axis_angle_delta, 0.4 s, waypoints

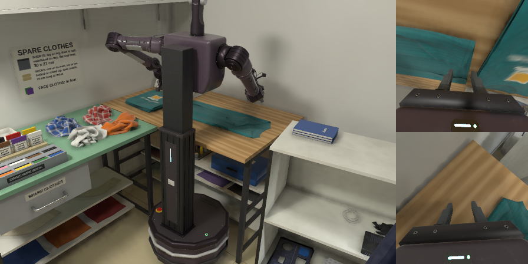R 623 -125 901, 25 -41 -88, -73 -67 11, 45. L 295 374 900, 47 -10 -88, 1 99 -11, 42. Base. Camera -1337 -1004 1661, 73 52 -43, 59 -81 2

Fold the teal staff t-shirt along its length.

right position: 0.0 0.0 0.0
left position: 1.9 -1.4 -0.1; rotation: -0.04 0.03 -1.00 2.8; gripper: 4.3
base: -0.2 0.1 2.4
